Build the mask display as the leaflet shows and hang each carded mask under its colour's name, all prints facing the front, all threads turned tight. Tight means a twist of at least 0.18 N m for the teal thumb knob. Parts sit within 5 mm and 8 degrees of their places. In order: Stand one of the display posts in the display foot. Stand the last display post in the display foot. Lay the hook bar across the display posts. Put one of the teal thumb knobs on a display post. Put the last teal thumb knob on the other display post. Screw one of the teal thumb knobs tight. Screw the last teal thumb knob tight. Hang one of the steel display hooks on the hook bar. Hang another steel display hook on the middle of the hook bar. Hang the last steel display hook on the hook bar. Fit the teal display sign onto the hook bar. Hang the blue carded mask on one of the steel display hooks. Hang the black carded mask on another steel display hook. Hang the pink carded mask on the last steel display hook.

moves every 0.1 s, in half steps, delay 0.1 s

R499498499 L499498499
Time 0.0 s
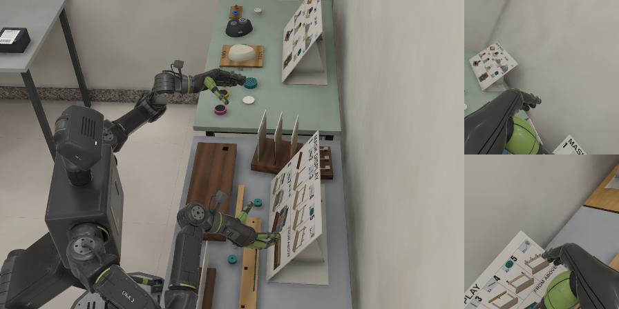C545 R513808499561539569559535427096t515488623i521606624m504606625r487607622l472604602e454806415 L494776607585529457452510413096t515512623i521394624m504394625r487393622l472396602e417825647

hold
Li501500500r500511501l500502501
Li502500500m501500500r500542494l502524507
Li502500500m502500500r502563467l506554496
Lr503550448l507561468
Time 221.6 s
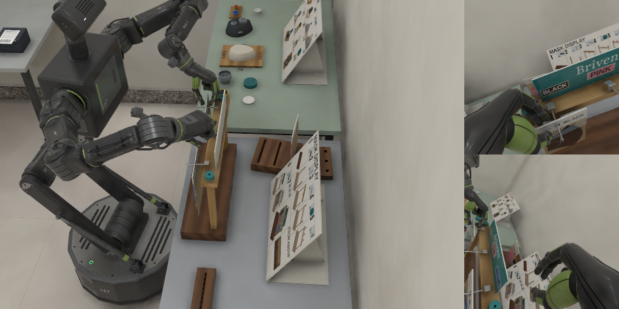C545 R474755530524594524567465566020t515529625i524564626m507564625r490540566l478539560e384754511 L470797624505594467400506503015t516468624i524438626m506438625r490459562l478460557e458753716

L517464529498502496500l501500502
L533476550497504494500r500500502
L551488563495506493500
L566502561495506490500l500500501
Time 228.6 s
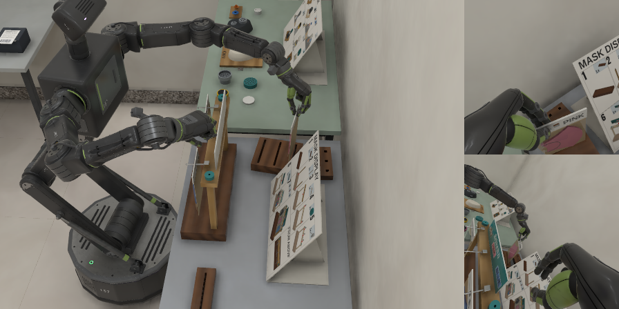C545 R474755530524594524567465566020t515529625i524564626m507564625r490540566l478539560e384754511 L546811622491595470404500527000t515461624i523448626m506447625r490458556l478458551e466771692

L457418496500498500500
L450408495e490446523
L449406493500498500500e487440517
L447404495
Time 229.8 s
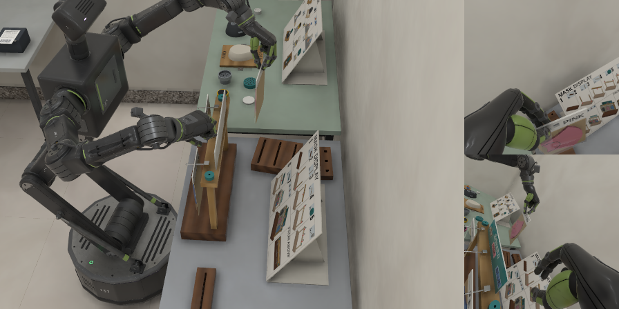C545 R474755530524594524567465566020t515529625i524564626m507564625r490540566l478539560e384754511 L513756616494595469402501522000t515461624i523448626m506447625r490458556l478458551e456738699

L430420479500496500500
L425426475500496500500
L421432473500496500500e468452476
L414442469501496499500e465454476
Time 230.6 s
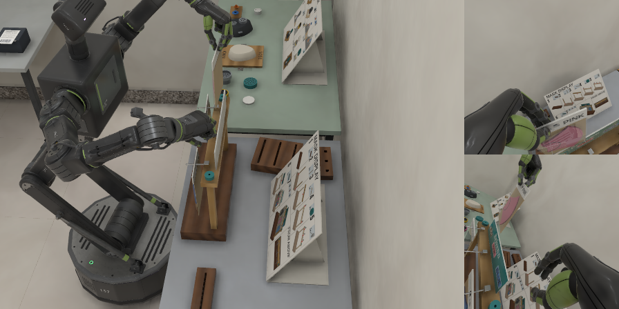C545 R474755530524594524567465566020t515529625i524564626m507564625r490540566l478539560e384754511 L475732601499595470401503514000t515461624i523448626m506447625r490458556l478458551e443720689

L415540462
L427560467500496500500
L438576473500496500500e498498485
L448588479500496500500
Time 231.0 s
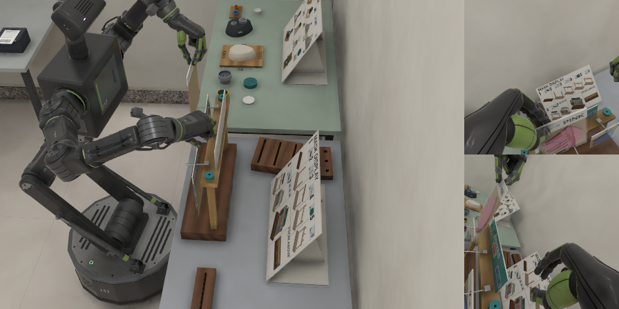C545 R474755530524594524567465566020t515529625i524564626m507564625r490540566l478539560e384754511 L460743594500595470401504510000t515461624i523448626m506447625r490458556l478458551e441719686

L458592486500496500500
L467598491500496500500
L476602497e515518484
L482602499500498500500e516520482
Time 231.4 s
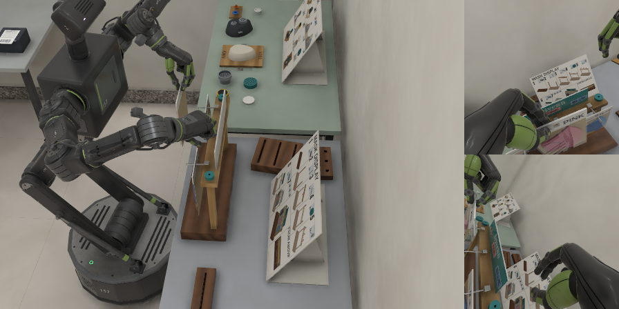C545 R474755530524594524567465566020t515529625i524564626m507564625r490540566l478539560e384754511 L452767591502595470400504507000t515461624i523448626m506447625r490458556l478458551e444721683

L487602502e519524479
L493604505499498499500e523528478
L496600507e523530478
L503586508500498500500e522530479
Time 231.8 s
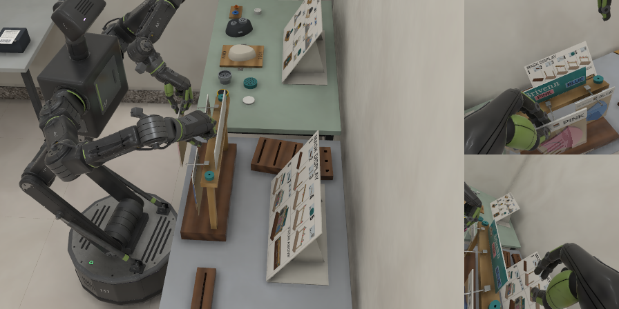C545 R474755530524594524567465566020t515529625i524564626m507564625r490540566l478539560e384754511 L450790591503595469400505506000t515461624i523448626m506447625r490458556l478458551e448727678

L512566508e519528485
L521538503e515522495
L528514502e510516501
L520500502
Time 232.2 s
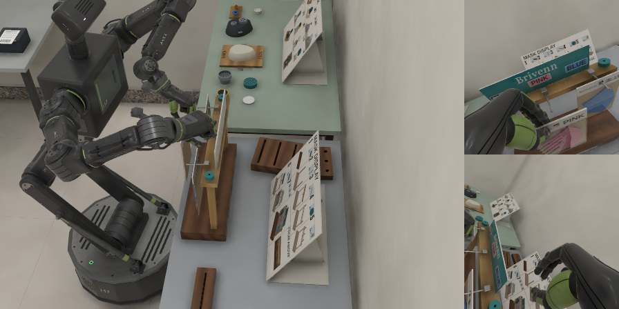C545 R474755530524594524567465566020t515529625i524564626m507564625r490540566l478539560e384754511 L455800591503595469400504505000t515461624i523448626m506447625r490458556l478458551e452732677

hold
hold
hold
L507498501499498501500
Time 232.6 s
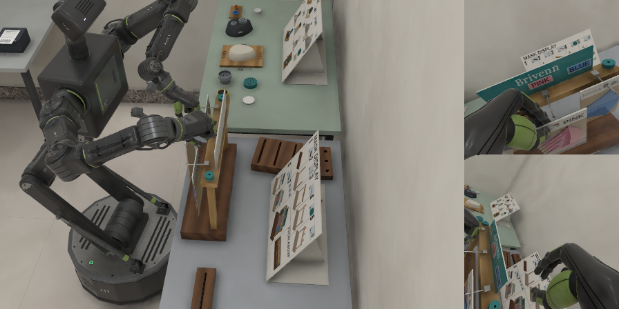C545 R474755530524594524567465566020t515529625i524564626m507564625r490540566l478539560e384754511 L456800591503595469400504505000t515461624i523448626m506447625r490458556l478458551e452732678

L517498502497498503500
L521498501
L521498501
L521500501
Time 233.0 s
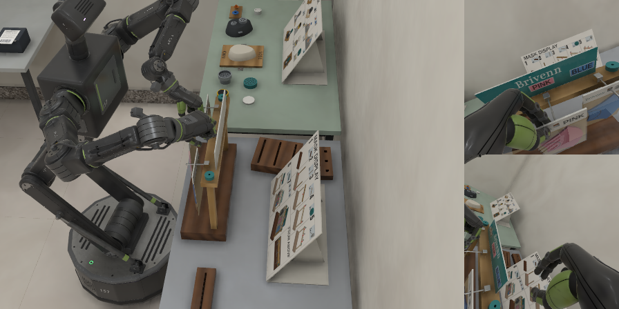C545 R474755530524594524567465566020t515529625i524564626m507564625r490540566l478539560e384754511 L459800591501595468400503504000t515461624i523448626m506447625r490458556l478458551e453734679

L524500500
L527502500
L526502502
L514502502
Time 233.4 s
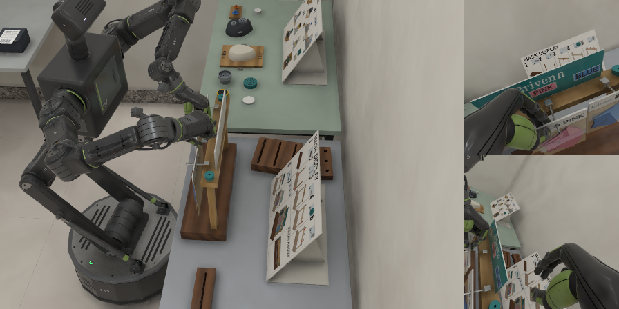C545 R474755530524594524567465566020t515529625i524564626m507564625r490540566l478539560e384754511 L465800590501595468400503504000t515461624i523448626m506447625r490458556l478458551e455736680

hold
hold
hold
Lt501494498i500503499m500502499
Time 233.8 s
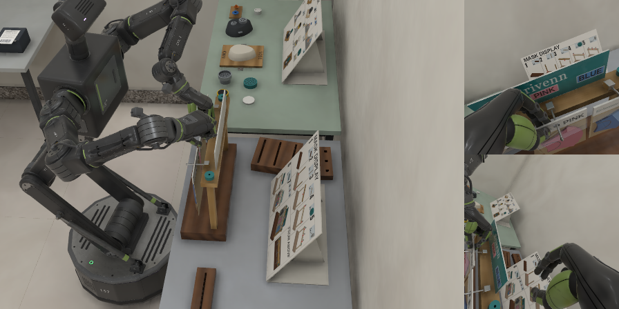C545 R474755530524594524567465566020t515529625i524564626m507564625r490540566l478539560e384754511 L466801590501595468400503504000t515461624i523448626m506447625r490458556l478458551e455736680

Lt499500500i500501500m500501500
Lt500502500i500498500m500498500
Lt500504500i499496500m500496500
Lt500506500i500489501m500492500r500501502l500501501
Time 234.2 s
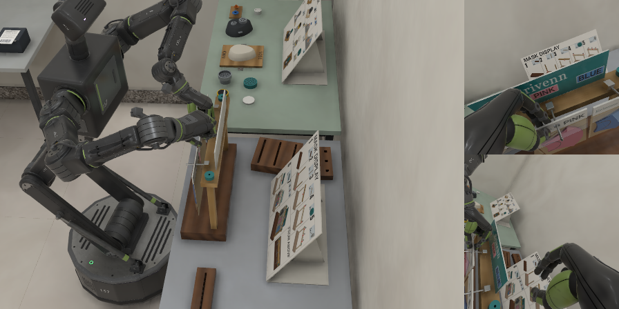C545 R474755530524594524567465566020t515529625i524564626m507564625r490540566l478539560e384754511 L466801590502595468400503504002t515463625i523447626m506446625r490458556l478458551e455736680

Li500492500m500494500r501503503l501502505
Lt500503500i500496499r500501506l500501504
Li500500499r500500504l501502504
L499486501r500501503l501501504
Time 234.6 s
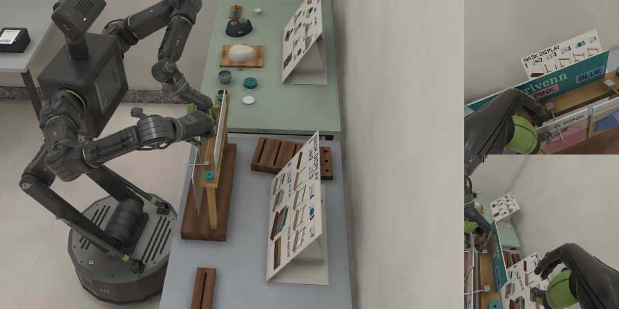C545 R474755530524594524567465566020t515529625i524564626m507564625r490540566l478539560e384754511 L466801590502595468400503504014t515468625i523439625m506439625r490460561l478460555e455736680

L499468501r500500502l501501504e490484502
L489454506500504494500r500500502e485472508
L472452515502510486500r500500502
L456460524505514477500r500500502
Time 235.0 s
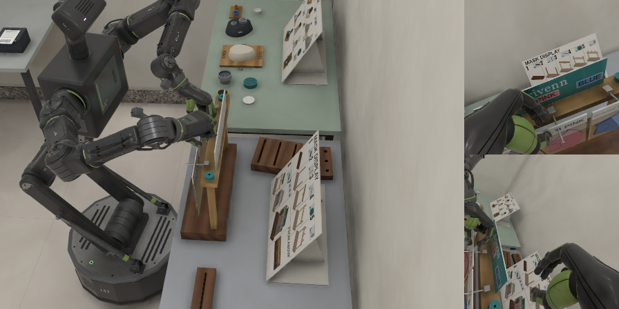C545 R474755530524594524567465566020t515529625i524564626m507564625r490540566l478539560e384754511 L464793591505595469401508508014t515468624i523439625m506439625r490460564l479461559e452731682

L440472529507518471500
L428484537510520471500t500512500i500488500m500488500
L420492543516520474500t500513500i500487500m500487500e462458500
L417498548519520477500e457458496
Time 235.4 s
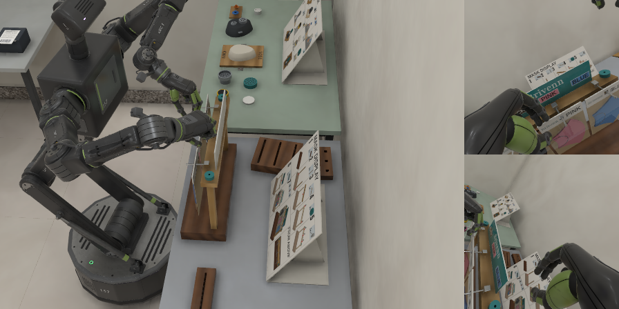C545 R474755530524594524567465566020t515529625i524564626m507564625r490540566l478539560e384754511 L452789598519594473406526521026t515474625i523433625m506433625r490460565l479461559e445723684

L417502551523520481500e462462494
L430506549521518486500e469470493
L449506540517512491500e476478494
L470504527511508494500
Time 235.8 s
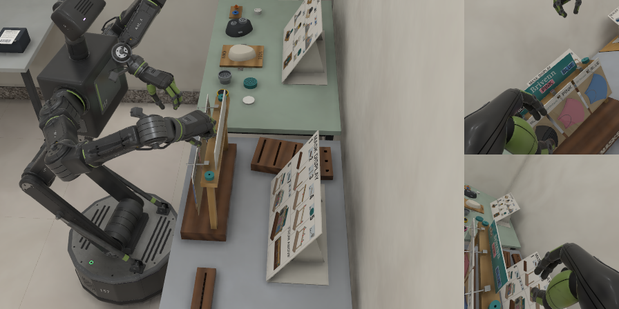C545 R474755531525594524567465566020t515529625i524564626m507564625r490540566l478539560e384754511 L437790609530594483414534538040t515481624i523426625m506426625r490460565l479461559e438716683

L485502513
hold
hold
hold
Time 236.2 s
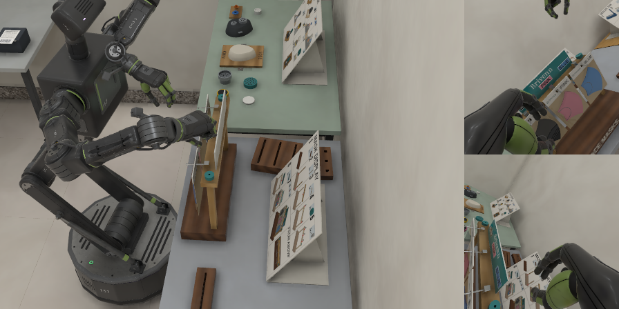C545 R474755530524594524567465566020t515529625i524564626m507564625r490540566l478539560e384754511 L435790611531594486416534541040t515481624i523426625m506426625r490460565l479461559e437715683

Rt500490500i500510500m500510500
hold
hold
hold
hold
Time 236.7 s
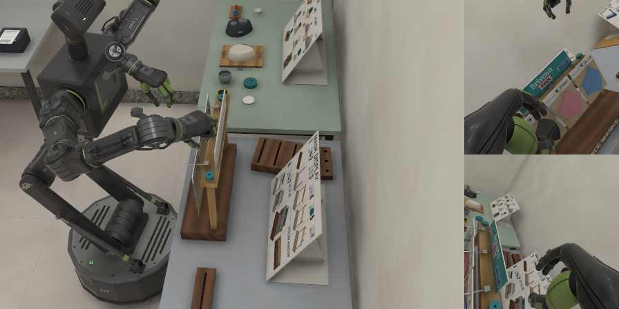C545 R474755530524594524567465566039t515520625i524574626m507574625r490540566l478539560e384754511 L435790611531594486416534541040t515481624i523426625m506426625r490460565l479461559e437715683

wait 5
R499496504
hold
R497498506
hold
hold
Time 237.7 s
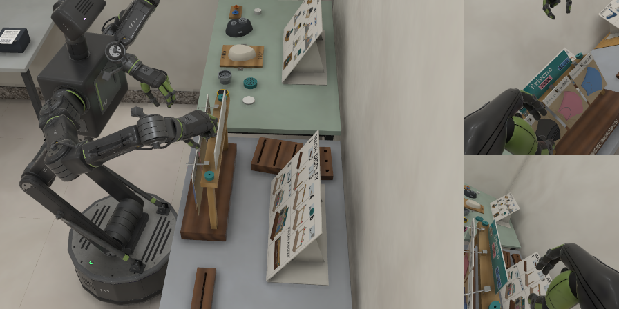C545 R474755531524594524567465566040t515519625i524574626m507574625r490540566l478539560e384754511 L435790611531594486416534541040t515481624i523426625m506426625r490460565l479461559e437715683

hold
hold
hold
hold
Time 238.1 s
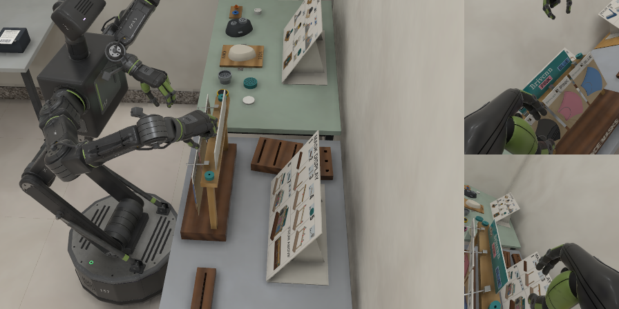C545 R474755531524594524567465566040t515519625i524574626m507574625r490540566l478539560e384754511 L435790611531594486416534541040t515481624i523426625m506426625r490460565l479461559e437715683

hold
hold
hold
hold
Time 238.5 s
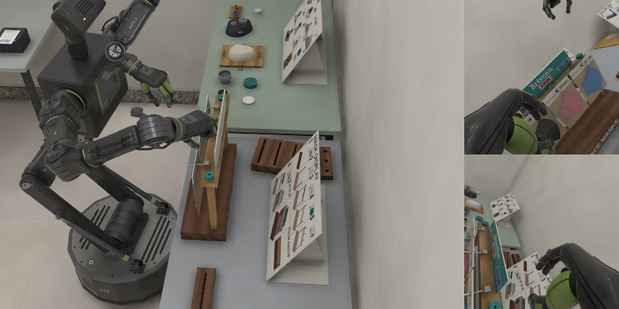C545 R474755531524594524567465566040t515519625i524574626m507574625r490540566l478539560e384754511 L435790611531594486416534541040t515481624i523426625m506426625r490460565l479461559e437715683

done
